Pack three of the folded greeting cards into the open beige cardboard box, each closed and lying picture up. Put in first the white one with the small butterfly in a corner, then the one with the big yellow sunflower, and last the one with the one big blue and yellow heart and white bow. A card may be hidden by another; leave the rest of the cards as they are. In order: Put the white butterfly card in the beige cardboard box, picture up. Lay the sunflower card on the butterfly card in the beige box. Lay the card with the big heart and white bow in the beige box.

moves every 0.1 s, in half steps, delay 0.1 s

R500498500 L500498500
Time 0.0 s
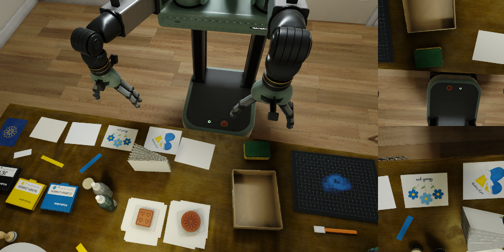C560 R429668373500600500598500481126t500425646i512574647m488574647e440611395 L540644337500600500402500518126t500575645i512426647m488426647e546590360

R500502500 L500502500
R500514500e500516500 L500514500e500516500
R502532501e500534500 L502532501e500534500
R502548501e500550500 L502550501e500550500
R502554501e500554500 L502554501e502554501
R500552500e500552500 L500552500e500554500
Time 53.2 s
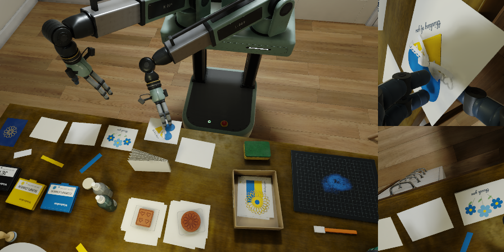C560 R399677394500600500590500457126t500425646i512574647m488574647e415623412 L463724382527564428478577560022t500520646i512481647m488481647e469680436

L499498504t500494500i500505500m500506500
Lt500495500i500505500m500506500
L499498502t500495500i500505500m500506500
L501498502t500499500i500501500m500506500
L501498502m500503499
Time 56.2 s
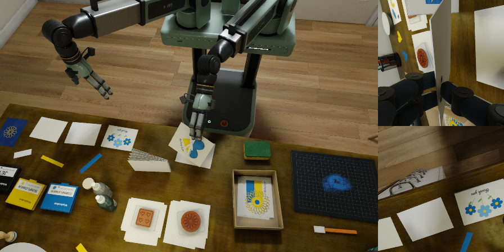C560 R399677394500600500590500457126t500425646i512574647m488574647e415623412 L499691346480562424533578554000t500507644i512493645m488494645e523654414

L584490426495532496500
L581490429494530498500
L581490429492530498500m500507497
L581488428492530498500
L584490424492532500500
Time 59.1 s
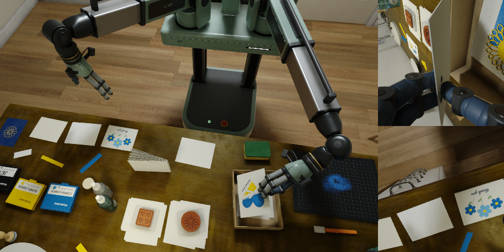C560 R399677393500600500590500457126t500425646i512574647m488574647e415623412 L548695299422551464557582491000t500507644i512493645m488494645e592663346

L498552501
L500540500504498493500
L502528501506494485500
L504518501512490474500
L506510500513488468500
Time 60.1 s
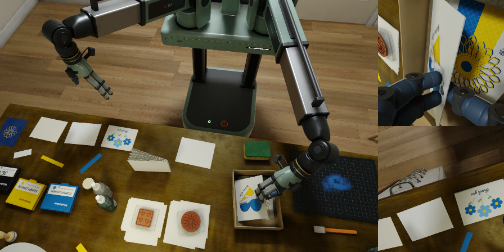C560 R399677394500600500590500457126t500425646i512574647m488574647e415623412 L549709299445577467579561509000t500509645i512493645m488494645e582661344

L507512498519488464500t500490495m500505498
L506510500513490475500
hold
hold
L502502501501500496500
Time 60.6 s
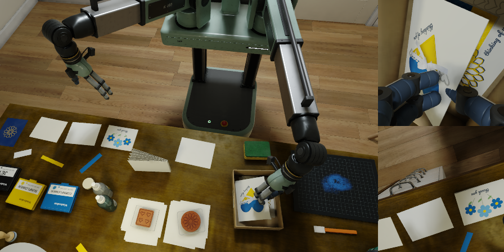C560 R399677394500600500590500457126t500425646i512574647m488574647e415623412 L550712299465590473589541522004t500513646i512490646m488493645e572656340

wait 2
L504500499t500490496i500506498m500505498
L506494500501500496500t500497499i500502500m500502500
L509484498t500501500i500499500m500499500
L508474500t500503500i500497500m500497500
L504462499t500505500i500494500m500495500
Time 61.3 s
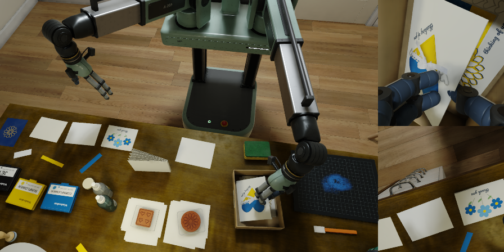C560 R399677393500600500590500457126t500425646i512574647m488574647e415623412 L551711298467590473589539522005t500514647i512490646m488492646e572655340

L502454501t500507499i500493500m500491500
L500448500t500504499m500492501
L500448500
L500464500
hold
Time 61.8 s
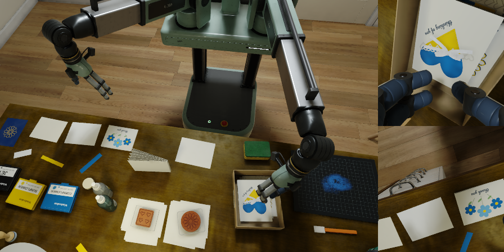C560 R399677394500600500590500457126t500425646i512574647m488574647e415623412 L552701298467591473590539522020t500520646i512482646m488483646e572647340

hold
hold
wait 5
L501474504t500512500i500488500m500487500
L502448509t500524500i500476500m500475500
L503430520t500522500i500477500m500477500
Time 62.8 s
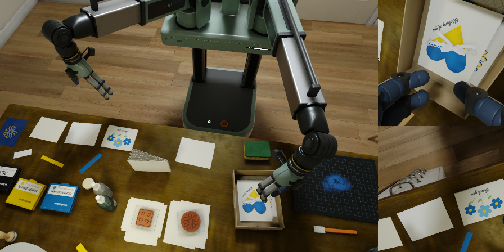C560 R399677393500600500590500457126t500425646i512574647m488574647e415623412 L552697299467591473590539522031t500525646i512477646m488477647e572644340

L506428529
L507432541501500502500
L508436552
L508438559
L508444559m500499500
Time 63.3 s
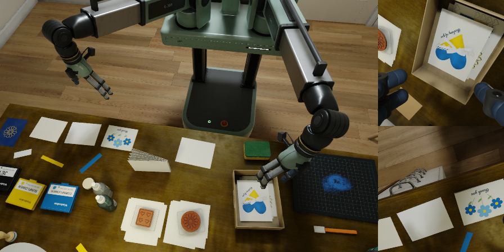C560 R399677393500600500590500457126t500425646i512574647m488574647e415623412 L553682307466590474589540522068t500543646i512458646m488458646e574632346

L505460541
hold
L501494504
hold
hold
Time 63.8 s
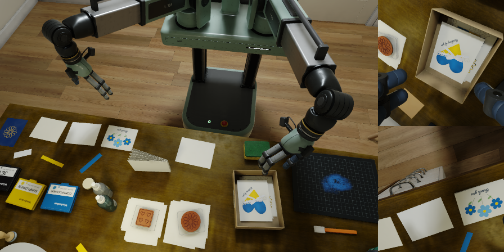C560 R399677393500600500590500457126t500425646i512574647m488574647e415623412 L554676313466590474589540522069t500544646i512457646m488457646e575626354

hold
hold
hold
hold
hold
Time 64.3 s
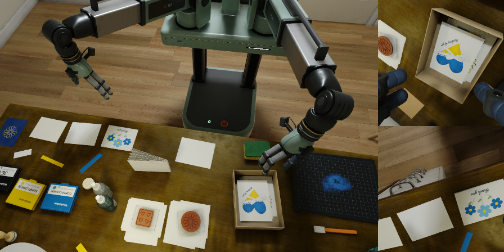C560 R399677394500600500590500457126t500425646i512574647m488574647e415623412 L554676313466590474589540522069t500544646i512457646m488457646e575626354

done
